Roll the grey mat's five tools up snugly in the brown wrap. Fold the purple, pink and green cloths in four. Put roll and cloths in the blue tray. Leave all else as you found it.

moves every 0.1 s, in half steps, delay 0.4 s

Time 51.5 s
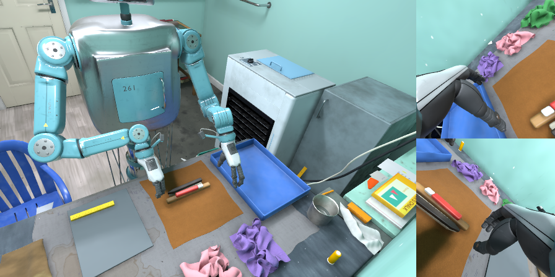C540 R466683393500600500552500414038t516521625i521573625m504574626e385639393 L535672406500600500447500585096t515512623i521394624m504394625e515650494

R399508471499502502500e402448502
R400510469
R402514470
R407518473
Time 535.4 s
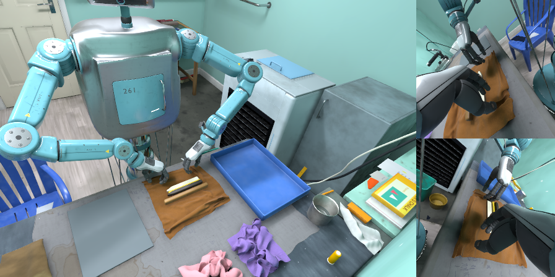C540 R463693411502600500599498515030t515525624i521569626m504570625e380618375 L500693433499600499570501572030t515476624i521431625m504431625e556609499

R506516494500480500500e552466497 L500516496500512500500e496500479
R505518496500488500500 L499518497500508500500e495506488
R501516498 L500516500e495508493
R500514500 L500514500
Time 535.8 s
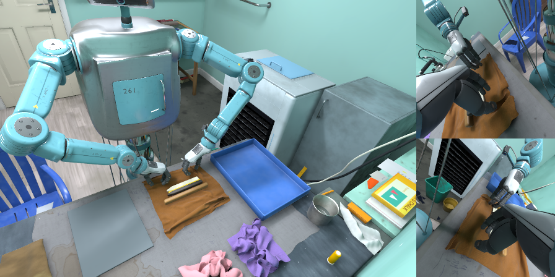C540 R465695410502600501592498540030t515525624i521569626m504570625e390607371 L500695431498600499578502562030t515476624i521431625m504431625e556607493

R500514500 L500514500
R500512500 L500512500
hold
hold
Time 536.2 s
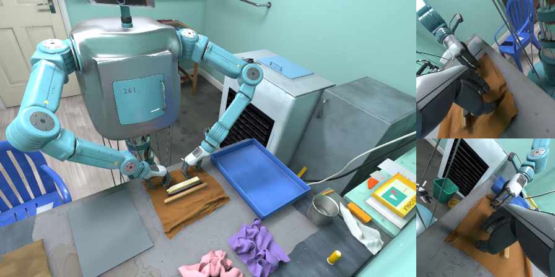C540 R466698409502600501587498549030t515525624i521569626m504570625e398602371 L500698430498600499582502557030t515476624i521431625m504431625e555608489

hold
R492504509 L494504510
R487504518 L489504519
R485504523 L485504523
R485504523t503499501 L484504525t502501501
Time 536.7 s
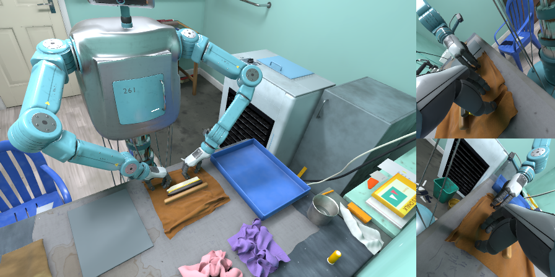C540 R466700409502600501587498549030t515525624i521569626m504570625e399603371 L500700430499600499582502557030t515475624i521431625m504431625e555609489

R485504523 L485504526
R485504523t504499501 L484504528
R482504524t505498501 L484504528t503501501
R482504524 L484504528
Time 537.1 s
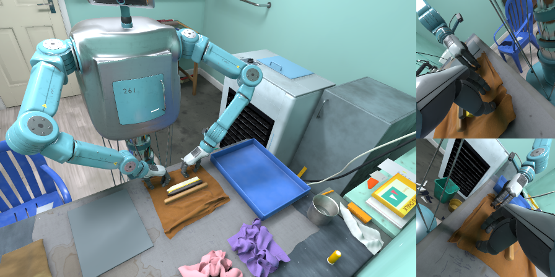C540 R465700412502600501587498549029t513525624i521569626m504570625e395606371 L499700433499600499582502557029t514475624i521431625m504431625e555609490

R482504524t506498501 L484504528t504501500
R485504523t506498500 L484504525t505502500
R485504523t506498500 L484504525
R485504523 L486504524t505502500
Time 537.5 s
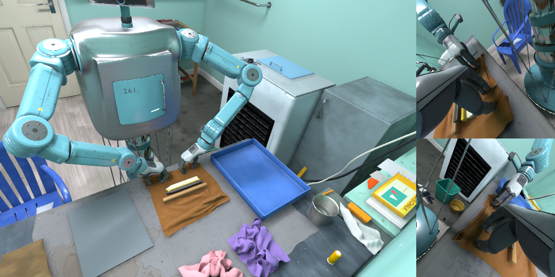C540 R462700416502600500587498549029t513525624i521569626m504570625e391610372 L496700437499600499582502557029t513475624i521431625m504431625e555610493

R487504515t505498500 L490504517
hold
Lt504501501
Rt503497501 L500502504
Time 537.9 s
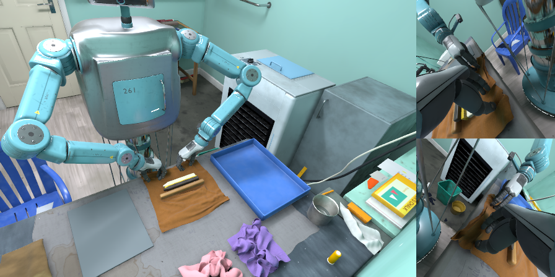C540 R460700420502600500587498549029t514525624i521569626m504570625e387614373 L493700441499600499582502557030t514475624i521431625m504431625e555612497

hold
Rt502497501
hold
R499498502 L501498503
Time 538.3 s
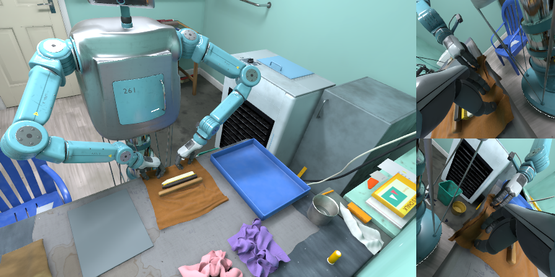C540 R458700422502600501587498549029t517525624i521569626m504570625e386615374 L492700444499600499582502557030t515476624i521431625m504431625e555613499

R500492500t501497501 L501492503
R503488495 L506488497t502501500
R506490490t498501500 L514490487t498500499e506482490
R507494488t498502499 L520496481t497499499e506480481
R508498486t498502499 L521498480t497499500e505482480
R507502488 L517502482
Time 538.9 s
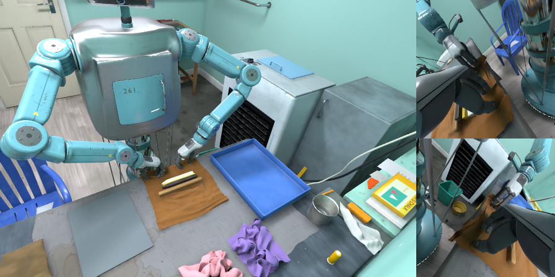C540 R458699422502600501587498549031t518523625i521569626m504570625e386615373 L492699444499600499582502557031t518476625i521431625m504431625e555612499

R507506492 L513506489
R505512496 L507510492
R502514497 L504514497
R500510500 L502512501
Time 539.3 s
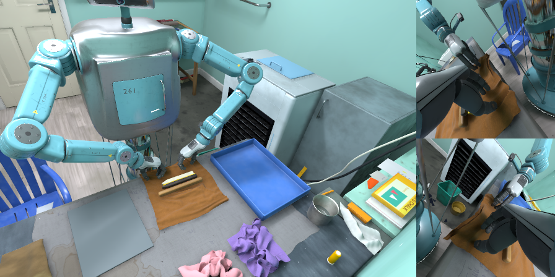C540 R459698420502600501587498549030t516524624i521569626m504570625e387612372 L495698441498600499582502557030t516476624i521431625m504431625e556609496

hold
hold
R498504503 L495504509
R493504508 L491504516
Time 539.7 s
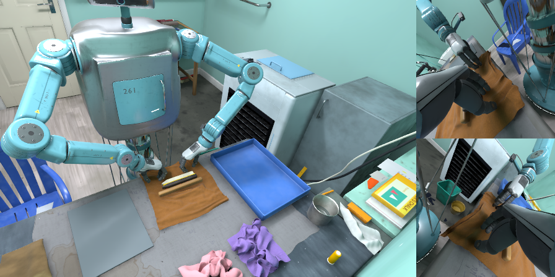C540 R460700418502600501587498549030t515524624i521569626m504570625e388612373 L497700439498600499582502557030t515476625i521431625m504431625e556608494

R490504513 L488504521t501501500
R489504515 L486504522
R489504515t503500501 L485504523
R489504515 L487504523t503501500
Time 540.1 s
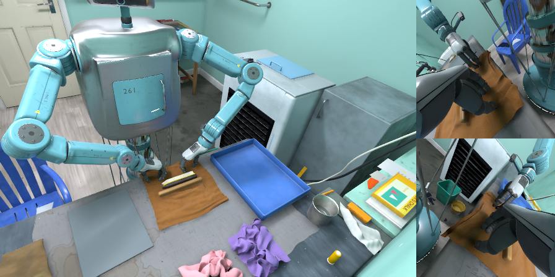C540 R460700419502600501587498549030t515524624i521569626m504570625e388613373 L497700439499600499582502557029t514475624i521431625m504431625e556609494

R489504515t504500501 L487504523t504501500
R488504516t505499501 L487504523
Lt504502501
Rt506499500 Lt504502501
